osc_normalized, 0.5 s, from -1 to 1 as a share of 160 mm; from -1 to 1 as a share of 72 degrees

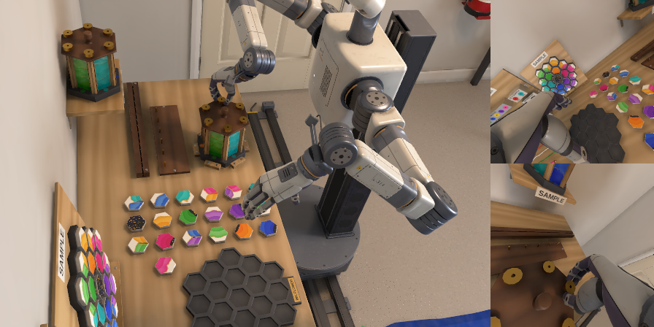R 438 -25 163, 0 1 -100, 63 -77 0, 19, tips 14 30 124, 23 64 125, 7 63 125, -10 43 56, -22 42 51. L 428 499 308, 0 0 -100, -100 0 0, 96, tips 15 12 123, 21 -106 124, 4 -106 125, -13 -107 122, -28 -104 102. Base. Camera 723 1140 1197, -22 -64 -74, -97 21 11

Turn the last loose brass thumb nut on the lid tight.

[0.001, 0.001, -0.001, -0.001, -0.007, -0.479, 0.50, -0.011, -0.076, 0.013, 0.004, 0.045, 0.005, 0.001, 0.049, 0.008, 0.000, 0.000, 0.000, 0.000, 0.000, 0.000, 0.000, 0.000, 0.000, 0.000, 0.000, 0.000, -1.00, 0.000, 0.000, 0.000, 0.000, 0.000, 0.000, 0.000, 0.000, 0.000, 0.000, 0.000, 0.000, 0.000, 0.000, 0.000, 0.000, 0.000, 0.000]
